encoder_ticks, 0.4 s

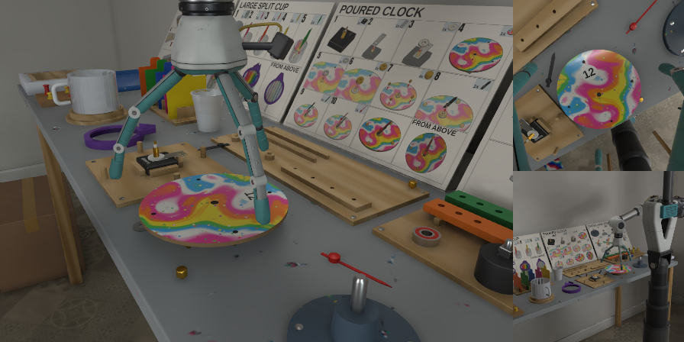R joints 90 39 -111 110 -98 71 49, 412 -96 60, 0 0 -100, -92 -40 0, 175, tips 0 -124 183, 106 61 183, -107 62 182. Torso joints 423. Camera 178 -519 284, 53 75 -39, 82 -58 0
3069,2490,790,3298,928,2853,2604,175,0,-124,183,106,61,183,-107,62,182,423

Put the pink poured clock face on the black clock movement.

3048,2483,782,3285,909,2838,2605,175,0,-114,187,97,55,188,-97,56,188,423
